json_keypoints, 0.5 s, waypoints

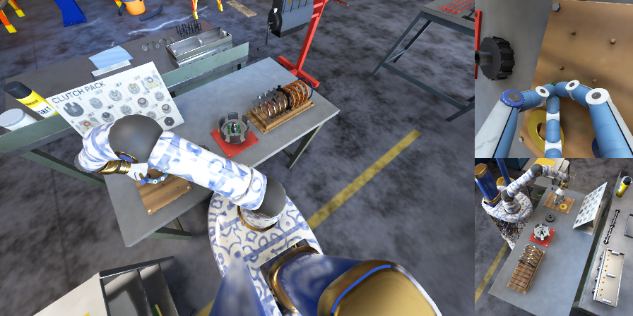R 384 285 41, -10 -58 -81, 12 80 -59, 2, tips 0 -6 145, 9 4 145, -10 4 146. Base. Camera -3 122 688, 42 -21 -88, -45 -89 0
{"arm": {"points": [394.9, 354.4, 137.6, 382.2, 275.8, 47.2, 384.8, 293.3, 34.3], "thumb": [0.0, -5.8, 145.3], "index": [9.4, 4.4, 145.5], "middle": [-9.9, 4.1, 145.6]}, "base": [0.0, 0.0, 0.000]}

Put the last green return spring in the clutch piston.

{"arm": {"points": [392.8, 335.1, 167.0, 377.7, 274.5, 64.0, 378.8, 292.4, 55.3], "thumb": [0.0, -3.9, 144.4], "index": [4.5, 2.5, 142.3], "middle": [-4.8, 2.2, 143.4]}, "base": [-0.1, 0.0, 0.000]}
